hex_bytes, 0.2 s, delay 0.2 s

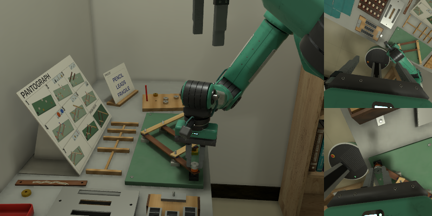R 91 513 790, 0 100 1, -97 -1 23, 23. L 90 124 659, 0 100 0, -21 0 98, 110. Base. Camera 1361, 0 40 92, 100 0 0

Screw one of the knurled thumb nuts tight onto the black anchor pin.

8008088037FB81C3AFA76800800800800800800000800800800
